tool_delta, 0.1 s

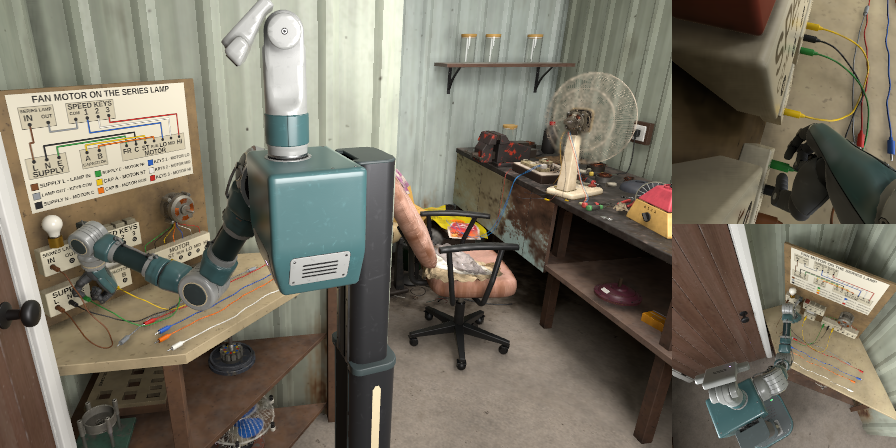R -684 657 1154, -63 77 -11, 57 55 61, 10, tips 16 29 106, 17 65 108, 7 43 71, -10 42 60, -21 40 55. Base. Camera 1520, 0 35 94, 100 0 0

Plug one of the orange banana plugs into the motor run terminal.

R483506464495509503499t501500500i500499500m499500503r500498503l500499504 B500500500
